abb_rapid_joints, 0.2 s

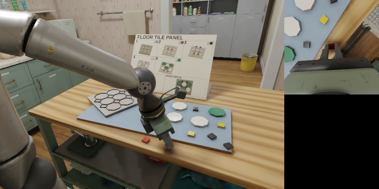R joints 50 -7 4 130 0 38 2, 311 -273 27, 22 -24 -94, -74 -68 0, 19. Torso joints 331. Camera -94 -420 411, 78 43 -45, 46 -89 -7
MoveAbsJ [49.6,-7.2,4.5,130.4,-0.1,37.7,2.5], vmax, fine, tool0;
g_MoveTo 19.3;
Set_torso [331.2];

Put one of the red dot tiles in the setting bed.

MoveAbsJ [50.2,-9.1,6.1,128.6,0.7,41.4,1.5], vmax, fine, tool0;
g_MoveTo 0.0;
